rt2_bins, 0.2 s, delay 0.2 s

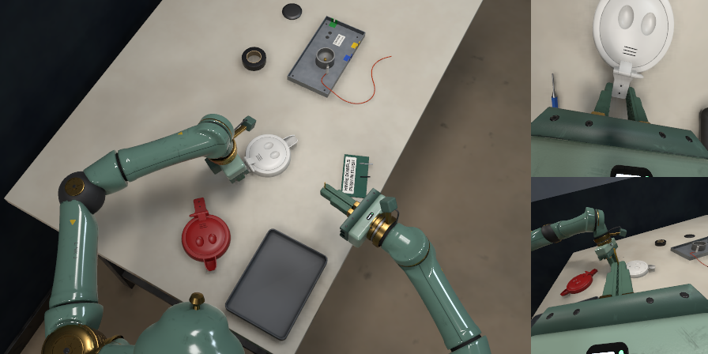R 647 -57 158, 28 96 -8, 96 -28 1, 1. L 673 178 16, 14 -11 -98, -57 -82 1, 25. Camera 142 -178 1331, 37 20 -91, 41 -91 -3

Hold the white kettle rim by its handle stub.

0 133 131 123 115 114 136 255 130 121 134 128 128 107 255
